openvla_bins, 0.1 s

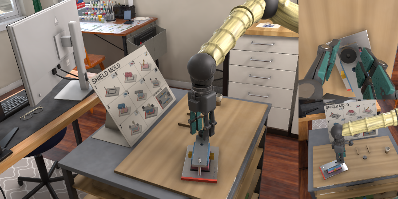R 181 104 1061, 9 89 45, 66 29 -69, 42. Camera 698, -9 -89 -46

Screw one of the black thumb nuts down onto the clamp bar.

128 128 127 125 93 110 95
